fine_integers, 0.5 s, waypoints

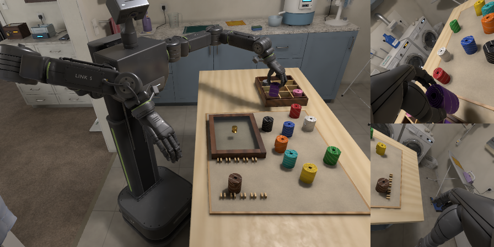R 503 -265 270, 0 0 -100, 100 0 0, 81, tips 13 -10 103, 18 89 104, 3 90 105, -11 90 102, -24 88 86. L 501 492 151, 0 0 -100, -100 -3 0, 44, tips 12 -10 105, 20 -67 105, 5 -67 105, -8 -35 47, -18 -35 42. Base. Camera 903 -594 723, -56 58 -59, 75 66 -7
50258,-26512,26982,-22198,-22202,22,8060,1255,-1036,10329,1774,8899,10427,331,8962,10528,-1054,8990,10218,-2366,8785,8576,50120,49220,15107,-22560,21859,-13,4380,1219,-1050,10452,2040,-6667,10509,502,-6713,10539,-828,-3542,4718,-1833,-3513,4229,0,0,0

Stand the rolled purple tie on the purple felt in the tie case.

50261,-26524,26980,-22202,-22203,25,8060,1252,-1034,10329,1776,8898,10428,330,8961,10529,-1056,8989,10218,-2367,8783,8577,47246,56046,13227,-22570,21815,40,2888,1364,-2357,10360,1988,-6046,10458,503,-6075,10428,-828,-3642,4718,-1804,-3518,4218,-1,-7,-1
